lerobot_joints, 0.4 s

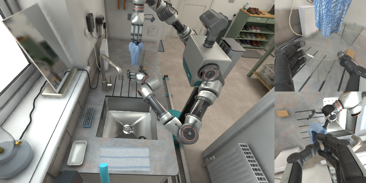R joints 130 -8 -110 35 -40 103 136, 549 88 410, 0 15 -99, 3 99 15, 4, tips 0 -10 144, 23 1 144, 0 12 147, -23 1 144. L joints 47 55 -48 118 -96 31 -102, 547 91 159, 51 -82 -26, -85 -53 0, 76, tips 0 51 145, 23 -42 146, 0 -42 146, -23 -41 146. Torso joints 666. Base. Camera 558 894 780, -4 -70 -71, -100 -2 7
{"right_j1.pos": 130.4, "right_j2.pos": -7.5, "right_j3.pos": -109.8, "right_j4.pos": 34.8, "right_j5.pos": -40.3, "right_j6.pos": 103.3, "right_j7.pos": 136.4, "right_grip.pos": 3, "right_thumb_x.pos": 0.0, "right_thumb_y.pos": -9.7, "right_thumb_z.pos": 144.4, "right_index_x.pos": 23.0, "right_index_y.pos": 0.6, "right_index_z.pos": 144.2, "right_middle_x.pos": 0.0, "right_middle_y.pos": 12.1, "right_middle_z.pos": 147.2, "right_ring_x.pos": -23.0, "right_ring_y.pos": 0.6, "right_ring_z.pos": 144.2, "left_j1.pos": 47.5, "left_j2.pos": 54.7, "left_j3.pos": -47.6, "left_j4.pos": 117.6, "left_j5.pos": -96.2, "left_j6.pos": 31.0, "left_j7.pos": -101.9, "left_grip.pos": 60, "left_thumb_x.pos": 0.0, "left_thumb_y.pos": 51.0, "left_thumb_z.pos": 145.0, "left_index_x.pos": 23.0, "left_index_y.pos": -42.3, "left_index_z.pos": 146.3, "left_middle_x.pos": 0.0, "left_middle_y.pos": -42.2, "left_middle_z.pos": 146.3, "left_ring_x.pos": -23.0, "left_ring_y.pos": -41.4, "left_ring_z.pos": 146.4, "t1.pos": 665.8, "forward.pos": 0.0, "left.pos": 0.0, "turn_left.pos": 0.0}

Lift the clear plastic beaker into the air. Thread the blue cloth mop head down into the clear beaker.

{"right_j1.pos": 129.8, "right_j2.pos": -3.0, "right_j3.pos": -110.8, "right_j4.pos": 47.1, "right_j5.pos": -40.4, "right_j6.pos": 95.5, "right_j7.pos": 140.2, "right_grip.pos": 0, "right_thumb_x.pos": 0.0, "right_thumb_y.pos": -1.8, "right_thumb_z.pos": 140.7, "right_index_x.pos": 23.0, "right_index_y.pos": 0.5, "right_index_z.pos": 144.2, "right_middle_x.pos": 0.0, "right_middle_y.pos": -0.6, "right_middle_z.pos": 142.4, "right_ring_x.pos": -23.0, "right_ring_y.pos": 0.5, "right_ring_z.pos": 144.2, "left_j1.pos": 47.5, "left_j2.pos": 54.7, "left_j3.pos": -47.6, "left_j4.pos": 117.6, "left_j5.pos": -96.2, "left_j6.pos": 31.0, "left_j7.pos": -101.9, "left_grip.pos": 48, "left_thumb_x.pos": 0.0, "left_thumb_y.pos": 36.1, "left_thumb_z.pos": 144.5, "left_index_x.pos": 23.0, "left_index_y.pos": -33.6, "left_index_z.pos": 145.6, "left_middle_x.pos": 0.0, "left_middle_y.pos": -33.5, "left_middle_z.pos": 145.6, "left_ring_x.pos": -23.0, "left_ring_y.pos": -34.6, "left_ring_z.pos": 145.7, "t1.pos": 665.7, "forward.pos": 0.0, "left.pos": 0.0, "turn_left.pos": 0.0}
